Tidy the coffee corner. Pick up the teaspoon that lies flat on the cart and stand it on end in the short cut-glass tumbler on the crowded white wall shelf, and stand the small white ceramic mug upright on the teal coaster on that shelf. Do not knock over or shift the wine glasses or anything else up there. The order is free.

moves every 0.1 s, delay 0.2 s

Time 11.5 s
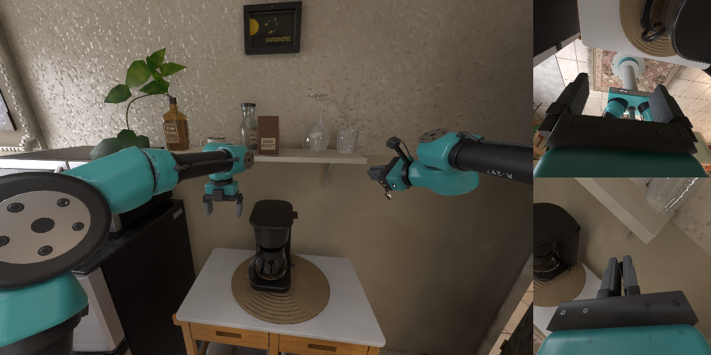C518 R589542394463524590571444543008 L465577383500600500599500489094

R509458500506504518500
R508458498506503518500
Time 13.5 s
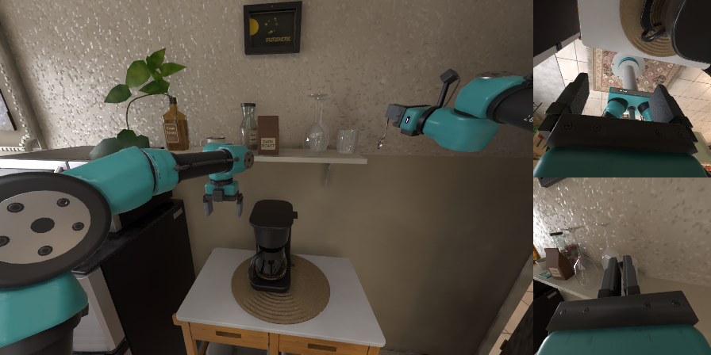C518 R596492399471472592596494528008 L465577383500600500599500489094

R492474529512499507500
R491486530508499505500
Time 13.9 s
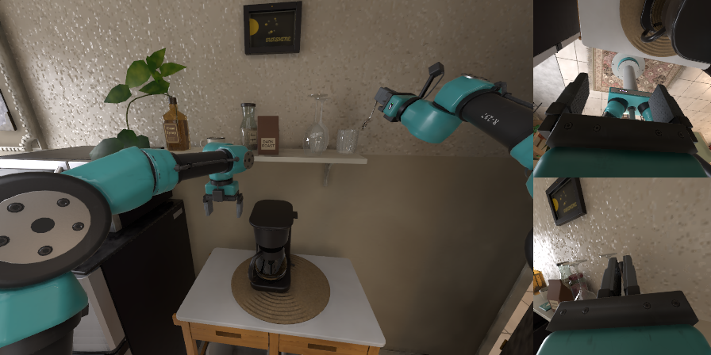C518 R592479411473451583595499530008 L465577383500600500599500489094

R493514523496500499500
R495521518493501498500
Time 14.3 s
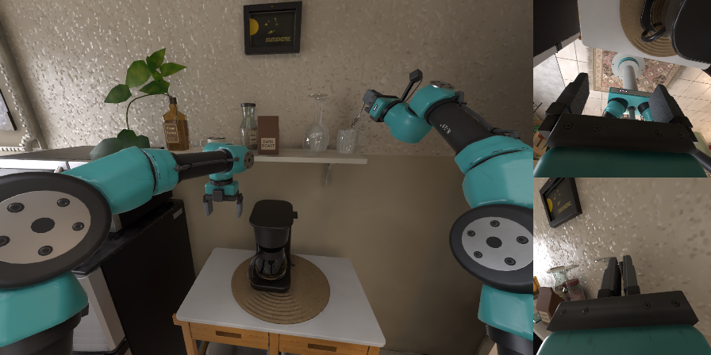C518 R589481422473451583595500530008 L465577383500600500599500489094

R496527512489500497500
R497524509489500497500
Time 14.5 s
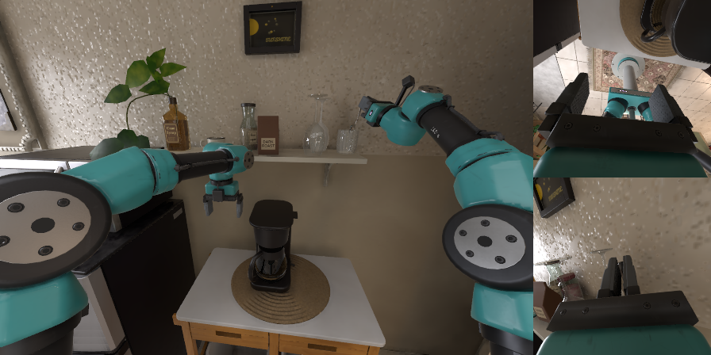C518 R588486426473457586595500530008 L465577383500600500599500489094

R497521508489500497500
R498515506492500497500
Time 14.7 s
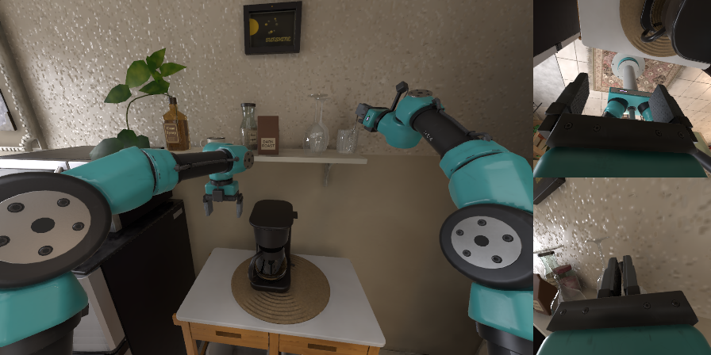C518 R587492428472465589595500530008 L465577383500600500599500489094

R498510504495500498500
R500505502
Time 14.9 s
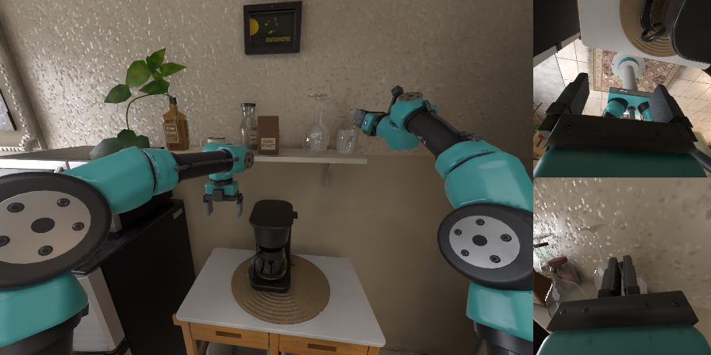C518 R586497430471473592595500530008 L465577383500600500599500489094

hold
hold
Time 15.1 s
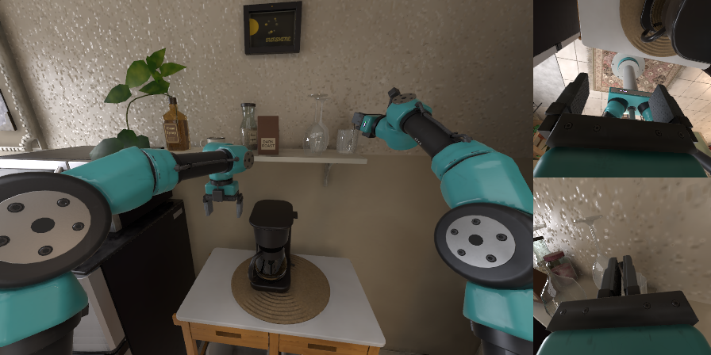C518 R586499431470477593595500530008 L465577383500600500599500489094

R500500500
hold
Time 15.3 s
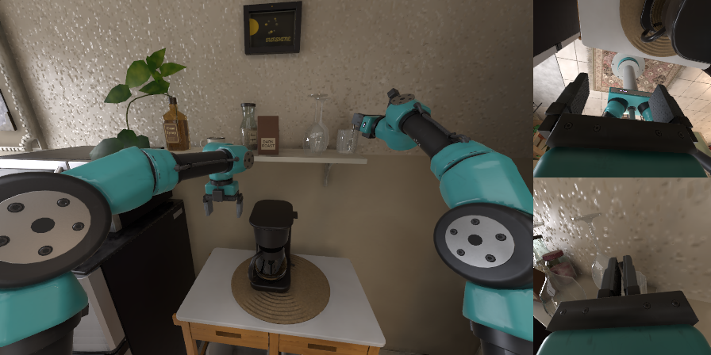C518 R586500431471478593595500530008 L465577383500600500599500489094

R500502500
R500504500
R500504500
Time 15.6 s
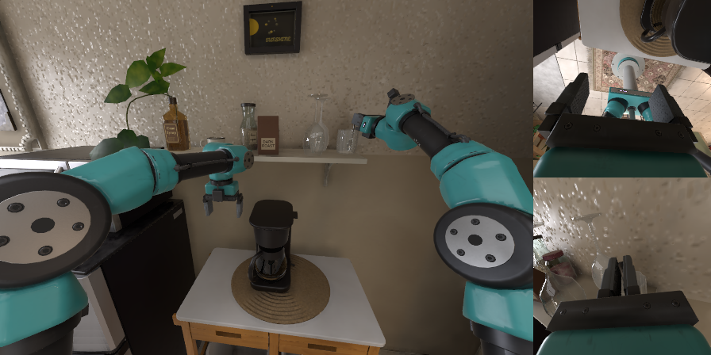C518 R586500431471478593595500530008 L465577383500600500599500489094

R500504500
R500505500
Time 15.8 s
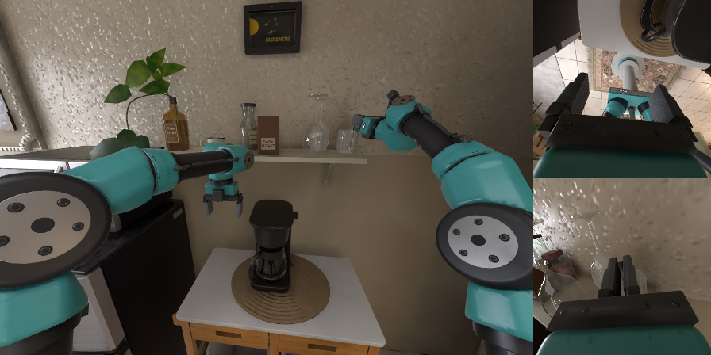C518 R586501431471478593595500530008 L465577383500600500599500489094

R500505500
R500504500
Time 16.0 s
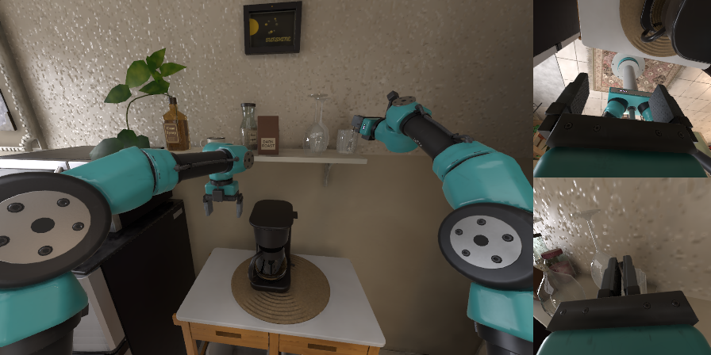C518 R586502431471478593595500530008 L465577383500600500599500489094

R500500500
hold
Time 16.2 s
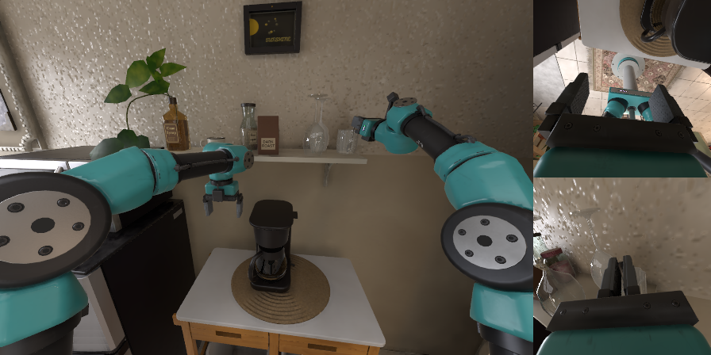C518 R586502431471477593595500530008 L465577383500600500599500489094

hold
hold
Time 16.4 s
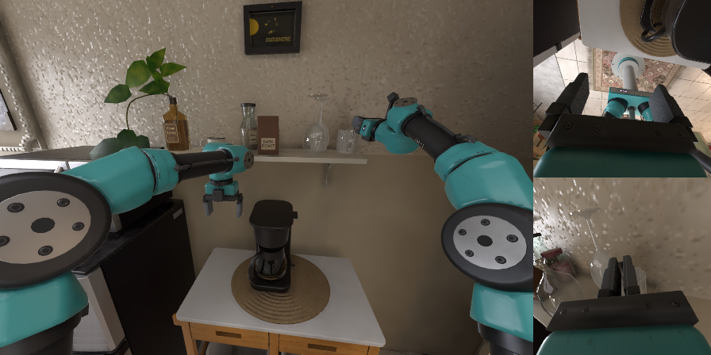C518 R586502431471477593595500530008 L465577383500600500599500489094

hold
hold
R500500501500500500528
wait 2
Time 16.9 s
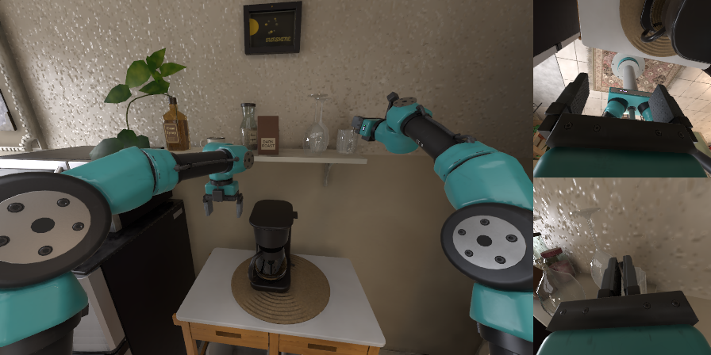C518 R586502431471477593595500530008 L465577383500600500599500489094

hold
hold
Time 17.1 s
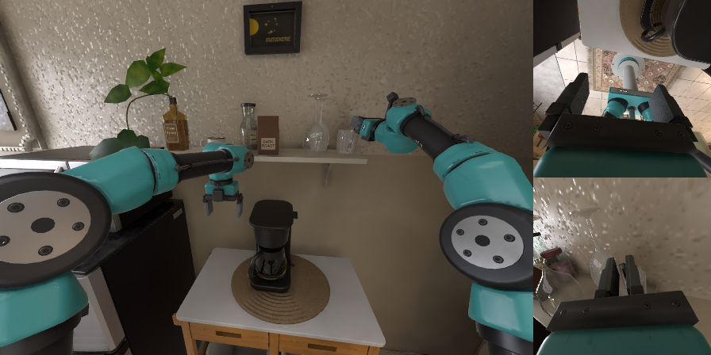C518 R586502431471477593595500530019 L465577383500600500599500489094

hold
R500500498
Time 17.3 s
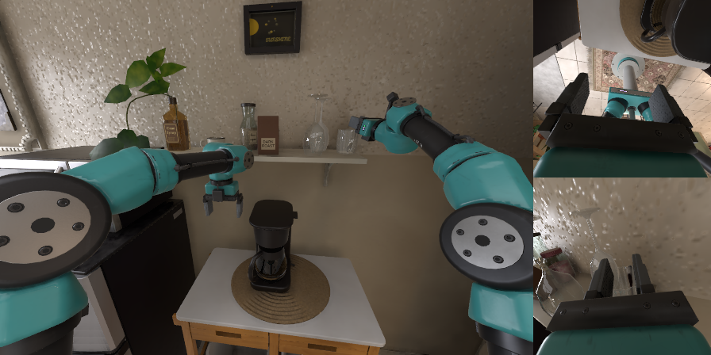C518 R586502431471477593595500530036 L465577383500600500599500489094

R502499493
R504498486
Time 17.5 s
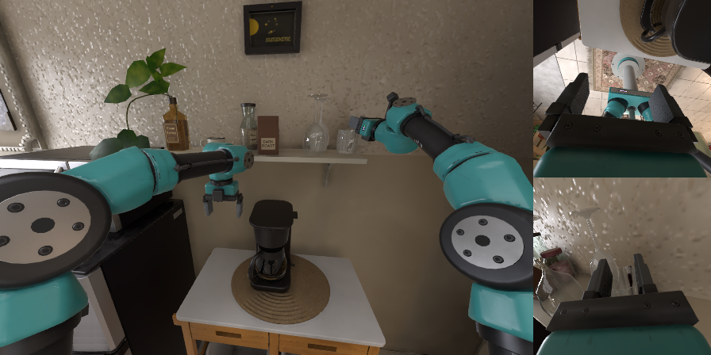C518 R586502431471477593595500530036 L465577383500600500599500489094

R507497478
R510496469499500500540
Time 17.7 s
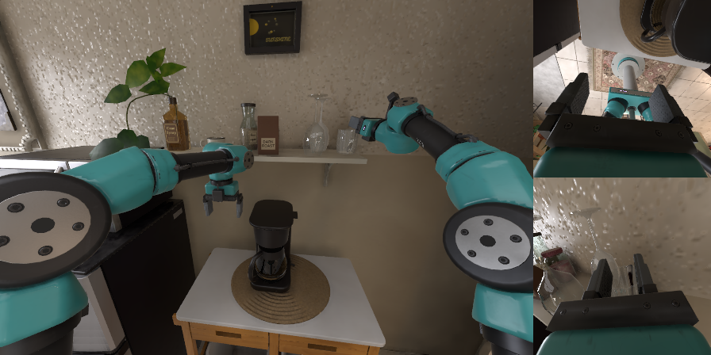C518 R586502430471477593595500530036 L465577383500600500599500489094

R513497461499500500540
R514498456500500500540
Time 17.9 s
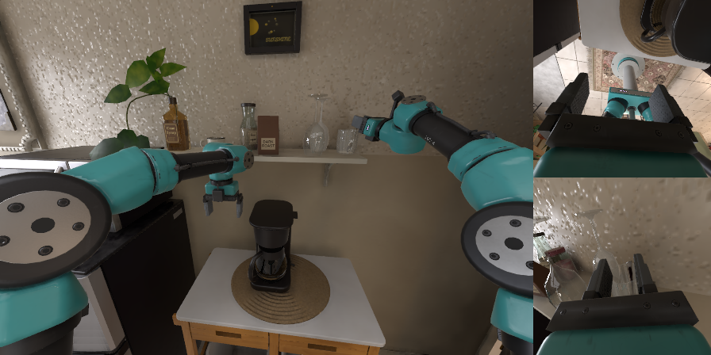C518 R588501425471477593595500530036 L465577383500600500599500489094

R514499455500500500540
R513500459500500499538
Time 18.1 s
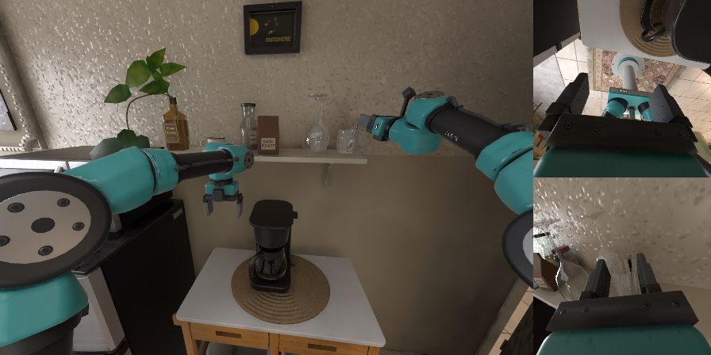C518 R590501417471478593595501530047 L465577383500600500599500489094

R510500470
R505501483499499500500
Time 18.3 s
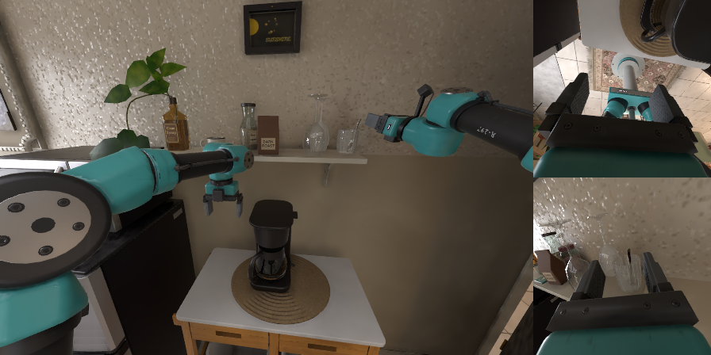C518 R593500407471477593596501530065 L465577383500600500599500489094

R502501493
hold
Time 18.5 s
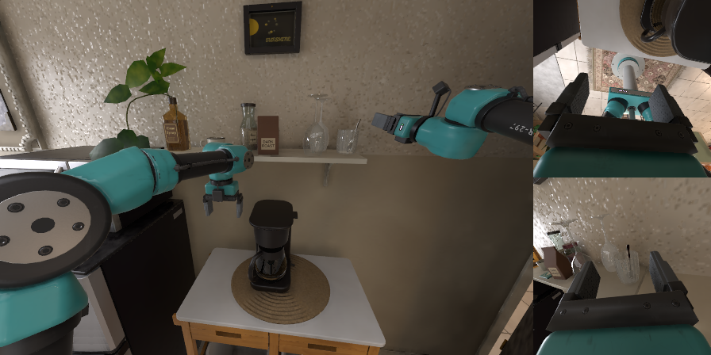C518 R596500400471477593596500529083 L465577383500600500599500489094

hold
hold
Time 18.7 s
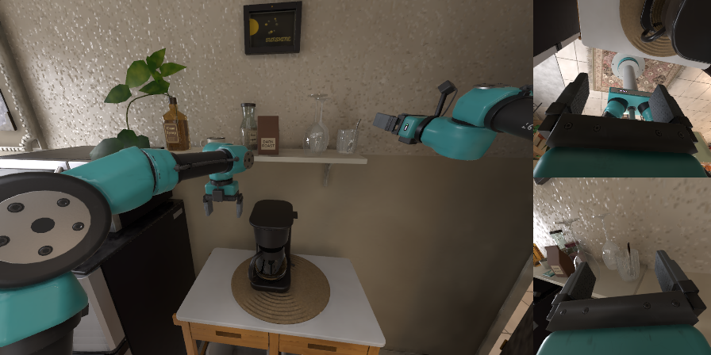C518 R596500398471478593595500530094 L465577383500600500599500489094

L499497501501502501500
L497494501502505502500
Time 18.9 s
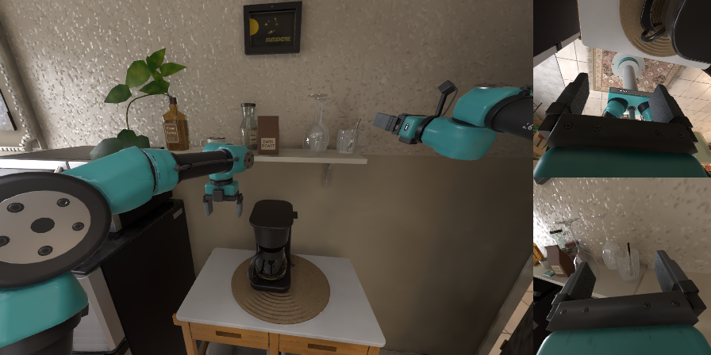C518 R596500398471478593595500530094 L465577383500600500599500489094

L494489501504509504500
L493485502505513506500
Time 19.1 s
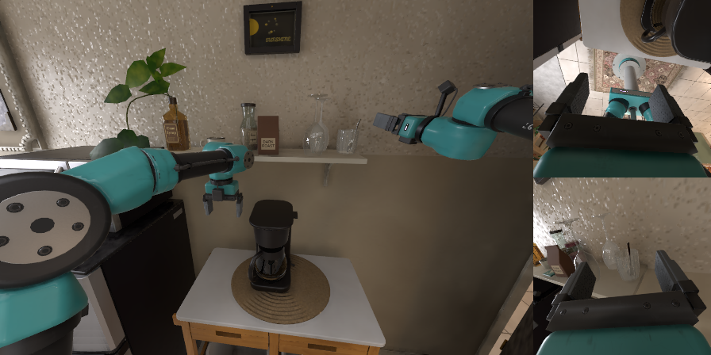C518 R596500398471478593595500530094 L465576384499600501599501487094

L492482503506514507500
L491481503506515508500
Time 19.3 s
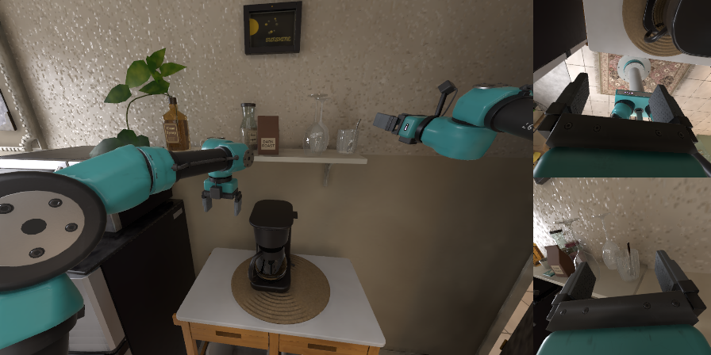C518 R596500398471478593595500530094 L463574384496600505598505479094

L492480503506516508500
L493480503505516509500
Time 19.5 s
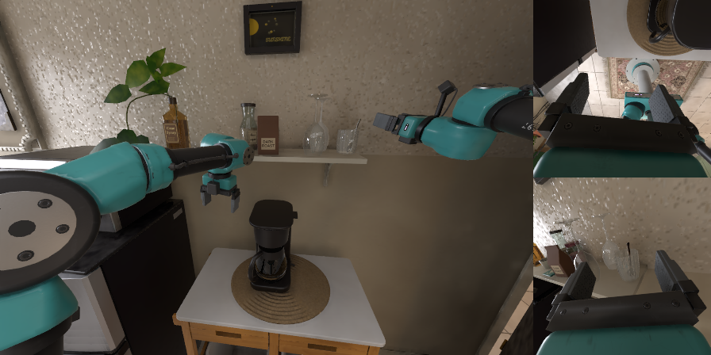C518 R596500398471478593595500530094 L461569385491599510594512468094

L493480503505515509500
L493481504505515509500
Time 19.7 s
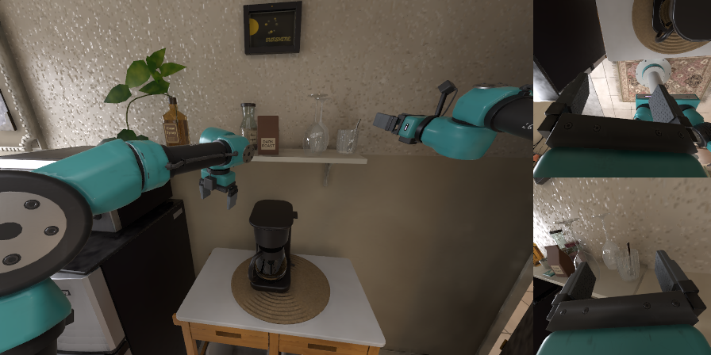C518 R596500398471478593595500530094 L460565385487598516588519457094

L494481504504515510500
L495481504504515510500
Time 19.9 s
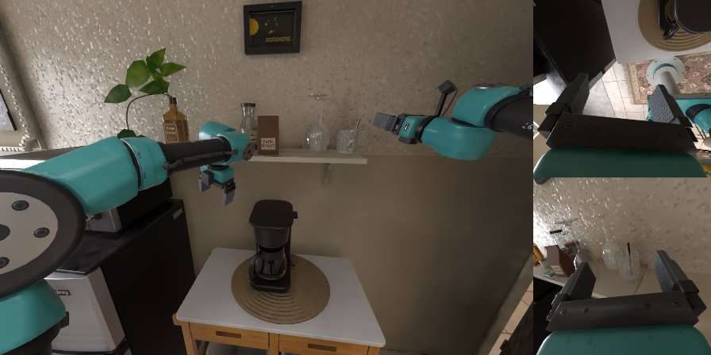C518 R596500398471478593595500530094 L458561386482596521581527448094

L495480504504514510500
L494480505503514511500
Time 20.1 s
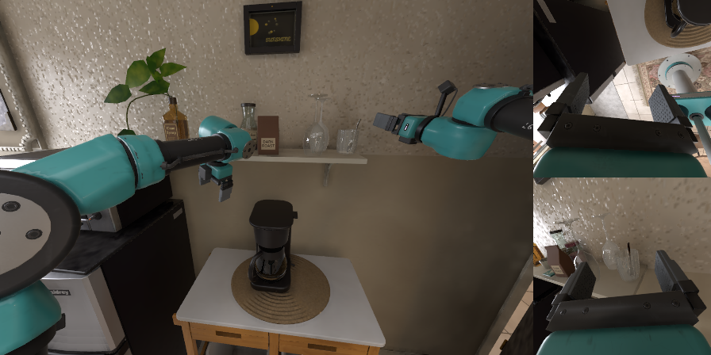C518 R596500398471478593595500530094 L457556387477594527572534440094

L495481506503514511500
L496482506503514511500
